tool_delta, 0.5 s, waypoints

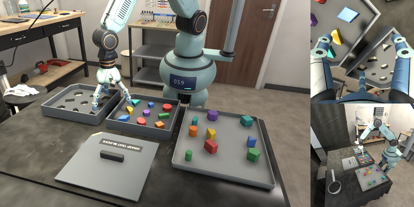R -178 439 762, -1 100 0, -99 -1 13, 142, tips 0 -83 146, 71 41 146, -71 41 146. Base. Camera 1280, 1 51 86, 100 -3 0

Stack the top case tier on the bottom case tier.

R437641508500500455500t500501500i500500500m500500500 B500500500
